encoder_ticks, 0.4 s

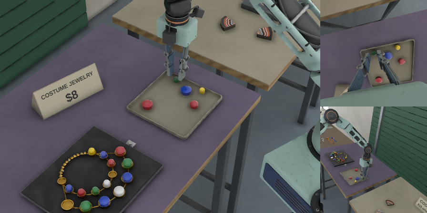R joints -34 45 -32 96 29 48 54, 543 100 46, 0 -1 -100, -91 -42 0, 25. Torso joints 378. Base. Camera -402 746 1041, 60 -38 -71, -53 -85 0
1662,2555,1687,3144,2382,2594,2667,25,378,0,0,2048

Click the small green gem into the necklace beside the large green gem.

1666,2567,1697,3149,2390,2575,2662,25,378,0,0,2048
